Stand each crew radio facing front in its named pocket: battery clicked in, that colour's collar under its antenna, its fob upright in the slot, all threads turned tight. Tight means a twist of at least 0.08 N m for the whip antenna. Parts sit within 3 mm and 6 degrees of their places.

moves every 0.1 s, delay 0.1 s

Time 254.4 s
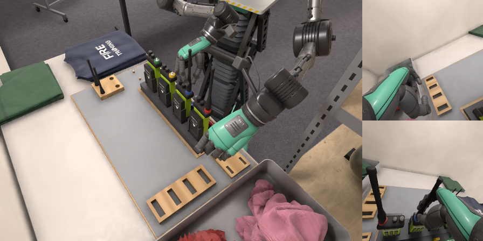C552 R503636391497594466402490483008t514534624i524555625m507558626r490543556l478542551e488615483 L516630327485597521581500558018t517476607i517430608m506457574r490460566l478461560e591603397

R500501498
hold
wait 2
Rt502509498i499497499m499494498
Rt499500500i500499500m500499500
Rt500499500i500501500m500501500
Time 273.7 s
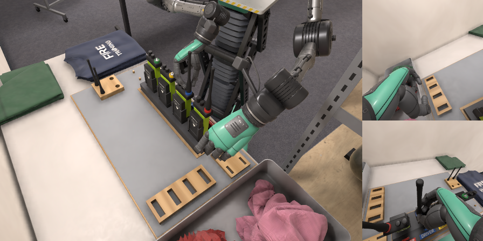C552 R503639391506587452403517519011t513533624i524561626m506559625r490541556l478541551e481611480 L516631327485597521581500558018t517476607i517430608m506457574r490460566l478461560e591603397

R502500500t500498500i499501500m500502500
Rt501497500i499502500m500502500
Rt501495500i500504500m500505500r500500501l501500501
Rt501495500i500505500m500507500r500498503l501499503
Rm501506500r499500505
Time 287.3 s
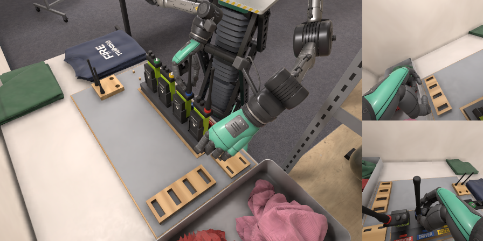C552 R503640391528588462406517469020t514527624i524566626m507558624r490541560l478541554e460601487 L516630327485597521581500558018t517476607i517430608m506457574r490460566l478461560e591603397

R497499496500441499500t501502501i500497500m500502501r500500505l501498505e465472518
R497499495500444499500t501507501i500494500e474472507
R497499495500449499500t501507500i500494500
R498498495499452499500t500507500i500493500m500494500
R499498495499454499500t500506500i500494500m500494500
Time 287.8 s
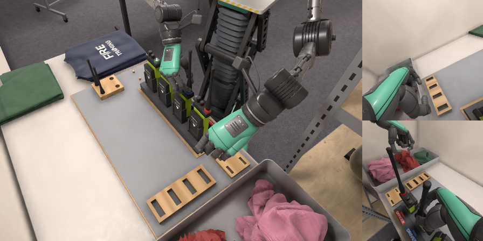C552 R502640390548588503473518405018t515530625i524562626m507565625r490540566l479539560e449589488 L516631327485597521581500558018t517476607i517430608m506457574r490460566l478461560e591603397

R500499495499455499500t500500499i499493500m500494500
R502499496500456500500t500499499i499498499m500494499
R502499496500457500500t500508498i499495498m499498499
R502499498500468500500t501518495i499493497m499496497r500500498l500500498
R502499499499484499500t502524492i498490496m499493496r500500497l501500497
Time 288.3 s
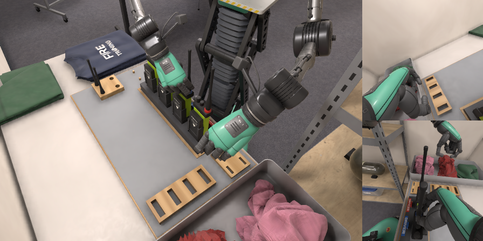C552 R502640389533587536548517414012t515531625i524559626m506558625r490540566l479539560e458586473 L516631327485597521581500558018t517476607i517430608m506457574r490460566l478461560e591603397

Rt502519494
Rt502515496i498491497m500494497r500500497l501501497
R499499502500511501500r499500497
R498500502501526501500l500500498
R498500503500538500500i498490497r500500497l500500498
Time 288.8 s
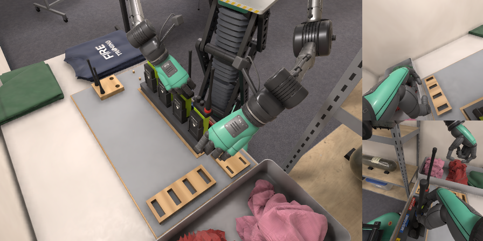C552 R502640389534588534545517412010t513534624i525559626m506559625r490540561l479540555e455586477 L516631327485597521581500558018t517476607i517430608m506457574r490460566l478461560e591603397

R499500505500543500500
R499500505500545500500t504517495i497489496m500493497r500501497l500501498
R501500505500545499500t504516495i497490496l500501498e493510524
R502500504500545499500t505517494i497489496
R503500503500548500500t505520493i497487495m499491496r500501499l500501499
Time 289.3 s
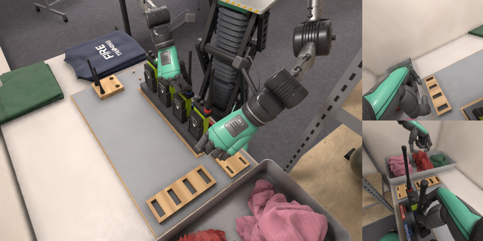C552 R502640390548588501472517405010t513534624i524559626m506558625r490541557l479541552e449590491 L516630327485597521581500558018t517476607i517430608m506457574r490460566l478461560e591603397

R504501503501553500500l500501499
R504500504500558500500r500501499e530528486
R504500503500560500500t506520493r499501499e539526475
R505500502500557500500t503511497i499493498m500495498r500501500e545521469
R505500501501550500500t500501500i500499500m500499500r500500501e546515469
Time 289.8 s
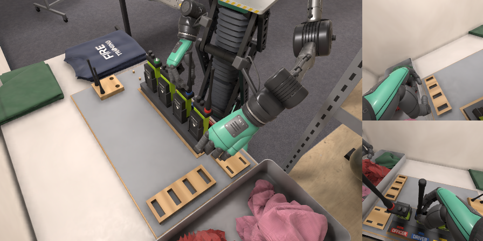C552 R503640391529587460406517470010t513534624i524559626m506558625r490542556l478542551e464603484 L516630327485597521581500558018t517476607i517430608m506457574r490460566l478461560e591603397

R504499501501537500500t500499500i500501500m500501500e537509475
R502500501501519500500t501498500i499501500m500502500r500499500
R501500501501506500500t501498500i499502500m500503500
Rt501498500i500503500m500503500
R500500500t501494500i500508499m500508500r500499502l501498502
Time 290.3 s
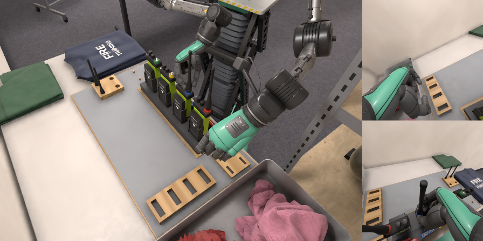C552 R503640391510587452402517511015t513531625i524562627m506561625r490542557l478542551e474606478 L516631327485597521581500558018t517476607i517430608m506457574r490460566l478461560e591603397

Rt502495500i500506499m500508500r500499504l501497503
Rt502497500m500504500l500498505
Rr500500506
R499500500500493500500r500500505l500500502
R497501500500478500500i500499500r500500504l501500502
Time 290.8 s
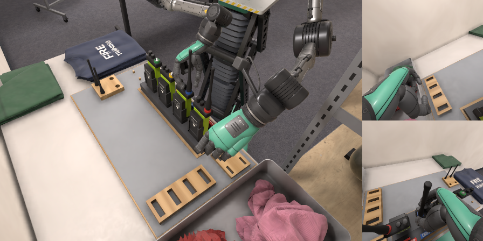C552 R504640391510588453402517511027t515526625i524568626m506568625r490540563l478539556e473605478 L516631327485597521581500558018t517476607i517430608m506457574r490460566l478461560e591603397

R495501499501461500500
R495501499501449500500r500500501l500500502e455482529
R495500497500443499500l500500502e455475528
R496501496500441499500e461471521
R496500496500443499500t500506500i500494500m501496501
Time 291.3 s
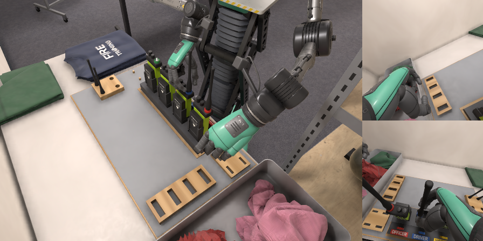C552 R503641390540588475423517439026t515526625i524567626m506568625r490540566l479539559e453596490 L516630327485597521581500558018t517476607i517430608m506457574r490460566l478461560e591603397

R497499496500449499500
R498497495499453499500t500505500i500494500m500495500
R499498495499454499500t500505500i500494500m500494500e498481482
R499498495499455499500t500500499i500494500m500494500e506486474
R500498494500456499500i500499500m500494500
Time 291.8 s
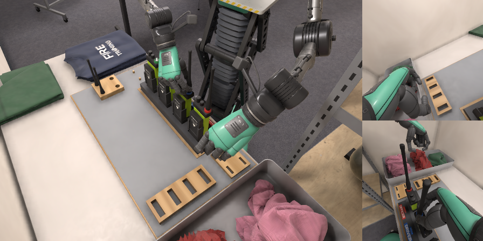C552 R502641390545588515499518402014t515531625i524560626m506561626r490540566l479539559e450586484 L516630327485597521581500558018t517476607i517430608m506457574r490460566l478461560e591603397

R502499495500457499500m500494500
R503498497499462499500m500494500
R503499500499477500500t500499500m500496499
R501499501t501505499i499494498m500497498
Rt501513497i498490497m499495496r500500497l500500498
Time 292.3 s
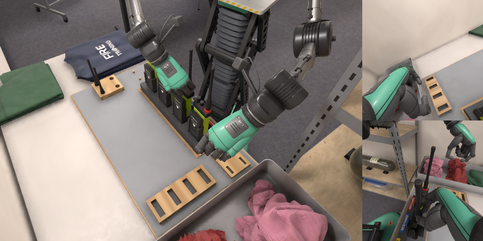C552 R503640389530587538554517418012t515530624i524560626m506554626r490540566l479539559e459585472 L516631327485597521581500558018t517476607i517430608m506457574r490460566l478461560e591603397

R499499501500505500500t501512497i499492498l501500497
R498500502500520500500t501512497i499492498m499494497r500500497
R498500503500535500500t502512497i498491497r500500497l501501497
R499500505500543500500t503512497i497489496
R501500506500545500500t504513496i497488495m500498499r500500497l500500498e487515535
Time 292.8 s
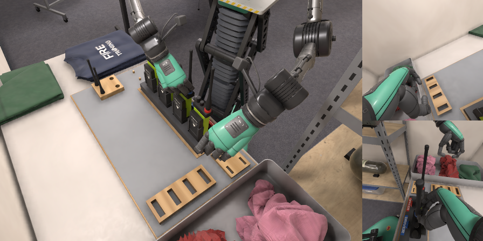C552 R502640389541588526524518404004t513535623i524559626m505548622r491540561l479540555e451586482 L516631327485597521581500558018t517476607i517430608m506457574r490460566l478461560e591603397

R502500506500548500500t505514495i498486495m500498499r500500497l500500498e504535534
R502500504500551500500t506515495l500500498e515541528
R502500503500553501500t506515495i497484495m500497499r499501498l500501498e521535516
R503500503500556501500i496483494r499501498
R504500503499556501500t504508498i497491497m500498499r500500499
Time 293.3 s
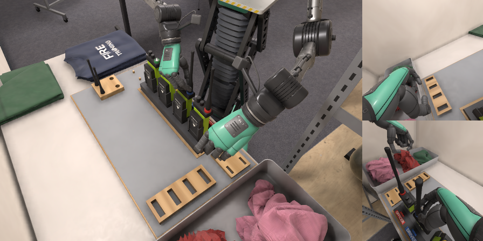C552 R502640391546588486441518421001t512536623i526559627m505547622r490541558l479540552e457602493 L516630327485597521581500558018t517476607i517430608m506457574r490460566l478461560e591603397

R504500503499550501500t500501500i500500499m500501500r501499501l500499501e534521483
R503500502500537501500t500499500i500502500m500502500
R501500501501520500500t500499500i500502500m500503500r500500501
R500500500501507500500t501498500i500502500m500503500
Rt501497500i500503500m500503501
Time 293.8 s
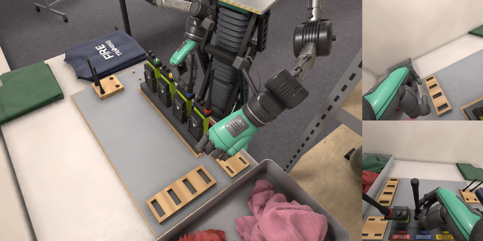C552 R503640391528588460406517472005t511534623i526561627m506549622r491540558l478540553e468609488 L516631327485597521581500558018t517476607i517430608m506457574r490460566l478461560e591603397

Rt502491500i499508499m500513502r500500502l501500502
Rt503489500m500515502l501499502
Rt504489501i499504499m500513502r499501504l500500505
Rt502497501m501507501r499500504l500500504
Rt501502501i499499500r500500504
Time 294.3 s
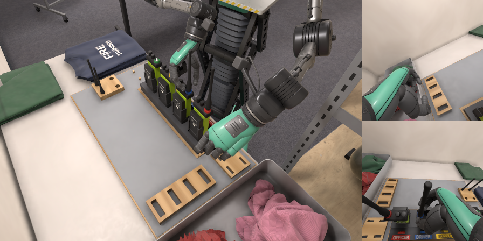C552 R503640391527588461405517472030t515522624i525568625m506565625r490541562l479539557e469609488 L516630327485597521581500558018t517476607i517430608m506457574r490460566l478461560e591603397

Rt500505500r500500502l500500502
Rr500500502
Rt500502500
hold
R500500500499491501500
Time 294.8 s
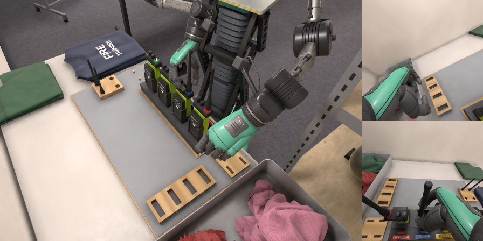C552 R503640391527588461405517472026t515526624i524567625m507567625r490540566l478539559e469609488 L516630327485597521581500558018t517476607i517430608m506457574r490460566l478461560e591603397

R499501499497477503500
R497501499496464503500e469486520
R496501499495455503500
R497501498494449502500
R498501497494448501500
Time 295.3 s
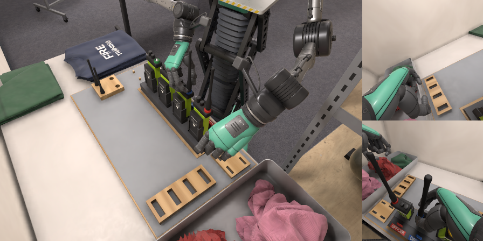C552 R503641391543588478441509420026t515526624i524567625m507567625r490540566l478539559e455601496 L516630327485597521581500558018t517476607i517430608m506457574r490460566l478461560e591603397

R497500496495451499500
R497498495497455499500
R497498495499458499500
R499498495500459499500
R500499495500458499500
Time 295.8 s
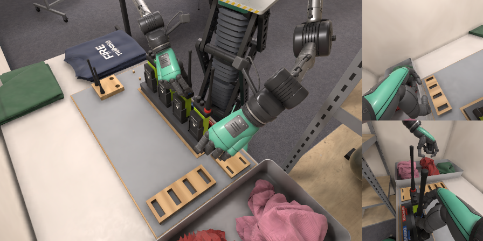C552 R502642390548587513516506402026t515526624i524567625m507567625r490540566l478539559e450590488 L516630327485597521581500558018t517476607i517430608m506457574r490460566l478461560e591603397

R502498496499458499500
R503498496499460500500
R503498498499470500500
R501499499500485500500
hold
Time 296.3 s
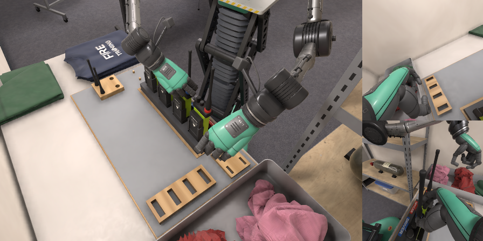C552 R503641389534586537567505426026t515526624i524567625m507567625r490540566l478539559e462587470 L516631327485597521581500558018t517476607i517430608m506457574r490460566l478461560e591603397

hold
hold
hold
hold
R502500501t500502500i500497500m500498501
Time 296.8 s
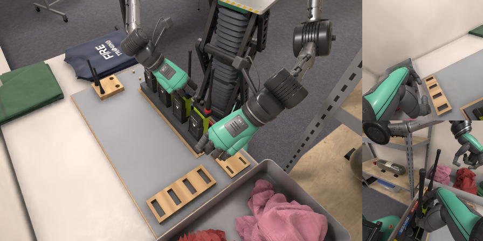C552 R502641389534586537567505426026t515526624i524567625m507567625r490540566l478539559e462587470 L516630327485597521581500558018t517476607i517430608m506457574r490460566l478461560e591603397

R503499502t500504500i500495500m500496501
Rt500504500i500495500m500495500
Rt500504500i500495500m500494500
Rt500504500i500495500m500494500
Rt500504500i500495500m500495500
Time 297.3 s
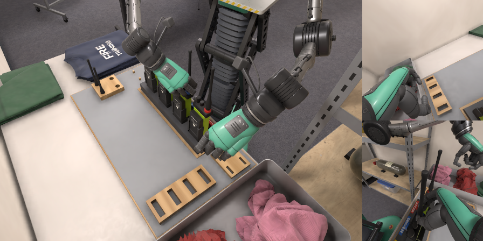C552 R503641390534586537567505426014t515531624i524560626m507561626r490540566l478539559e462587470 L516630327485597521581500558018t517476607i517430608m506457574r490460566l478461560e591603397

Rt500500499i500498499m500499499
R500500501t500509497i499496498m499496497r500500499l501500499
R499500502499505500500t501518494i498492497m499492496r500500497l501500497
R499499502499511500500t502522492i498489496m499490495
R499499502500517500500r500500497l501500497e483503521
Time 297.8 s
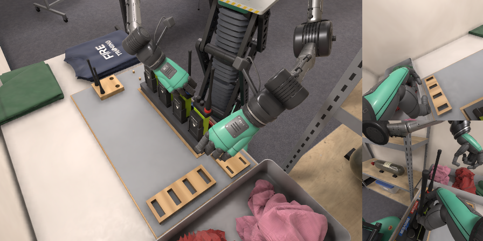C552 R503641390536587534561505421011t514533624i524559625m506560625r490540563l479539557e460588474 L516631327485597521581500558018t517476607i517430608m506457574r490460566l478461560e591603397

R499500502500523500500m500489495r500500497l501500498
R498500503500529500500t504520493l500500498
R498501504500534500500r500500497l500500498
R498500504500536500500
R499500505500536499500r500501497l500501498
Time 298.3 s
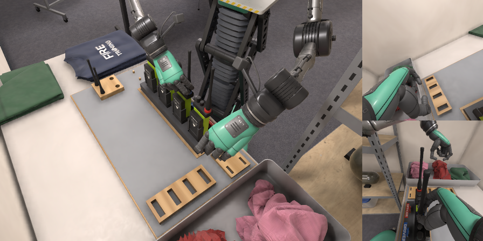C552 R502641390548587511514505401010t515534624i524559625m507560625r490540559l479539554e449589489 L516630327485597521581500558018t517476607i517430608m506457574r490460566l478461560e591603397

R501501505500536499500
R502501504501537499500
R502500504501537499500t504520493r500501498l500501499
R502500503500536500500
R502500502500533500500
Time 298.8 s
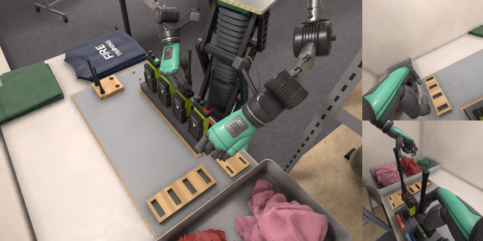C552 R503641391546586480452505412010t515534624i524559625m507560625r490542556l478541552e450597498 L516631327485597521581500558018t517476607i517430608m506457574r490460566l478461560e591603397

R502500501500529500500i497489496m499488495r499502499l500501499e518519496
R501500501500523500500
R501500501500517500500
R500500500501510500500
hold
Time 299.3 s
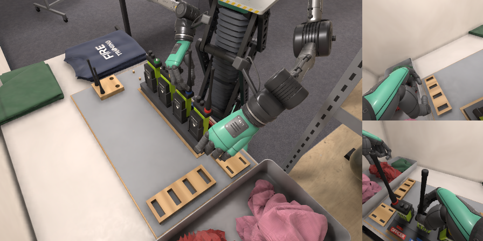C552 R503641391536586464424505435010t515534624i523559625m507560625r490543556l478542551e457604496 L516631327485597521581500558018t517476607i517430608m506457574r490460566l478461560e591603397

R500499500
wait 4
R500499501
hold
hold
hold
R501499501500505500500
R501499502500510500500t505520493
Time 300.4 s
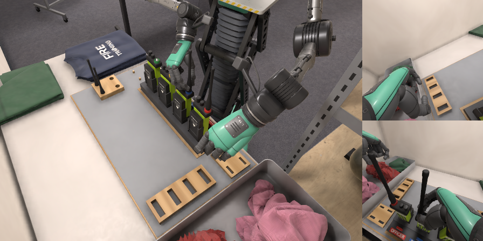C552 R503641391535586464423505436010t515534624i523559625m507559625r490543556l478542551e458605496 L516631327485597521581500558018t517476607i517430608m506457574r490460566l478461560e591603397

R502499502500516500500
R502499501500521500500e518509488
R504499501500527500500
R504499501500531500500
R504499501500530500500
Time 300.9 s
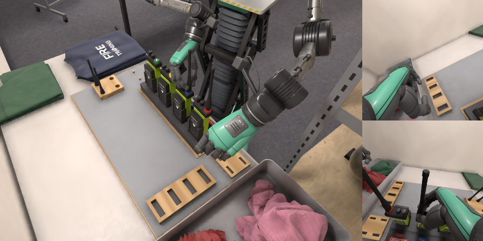C552 R503641392520586454406505468011t515533624i523559625m507559625r490543556l478542551e469610490 L516630327485597521581500558018t517476607i517430608m506457574r490460566l478461560e591603397

R503498501500526500500e528505480
R503498501500521500500
R502498500500516500500
R501498500500509500500
hold
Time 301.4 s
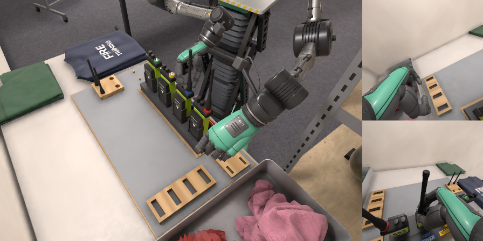C552 R504641392502587450400505506011t515534624i523559625m507560625r490543556l478542551e481612483 L516631327485597521581500558018t517476607i517430608m506457574r490460566l478461560e591603397

hold
Rt504516495i499491497m499491496
R501499500t501505499i500497499m500497499
Rt500499500i500501500m500501500
R501499501500498500500t500499500
R499499501500485500500t500498500i499502500m500502500
R497500500500470500500t500498500i499502500m500502500e464494521
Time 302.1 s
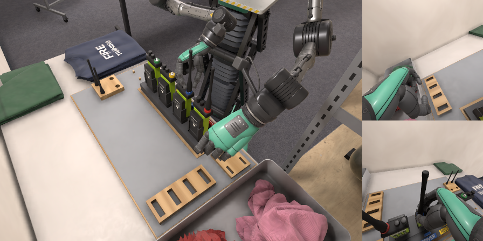C552 R504641392503587450400505504014t514532624i524561626m507561626r490543556l478542551e478612484 L516631327485597521581500558018t517476607i517430608m506457574r490460566l478461560e591603397

R495501500500457500500t500495500i500506500m500507500r500499501l500499501
R494501499500450500500i500506499m500507499r500499502
R495500498500447499500t501497500r500498506l501498505e450473528
R496499498501447499500i500501500m499501500r500499504l501499503e455466518
R496499497500449499500m499499500r500499507l501499506e464463507
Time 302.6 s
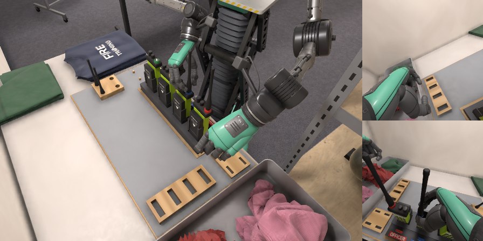C552 R503641391538587468429505430027t515527624i523568625m507569625r490541560l478540554e454601496 L516630327485597521581500558018t517476607i517430608m506457574r490460566l478461560e591603397

R497498496500453499500r500499505
R496499496500457499500m500499500l501499504
R497499496500460499500r500500502
R498499495500461499500l500500501
R500499495500462500500
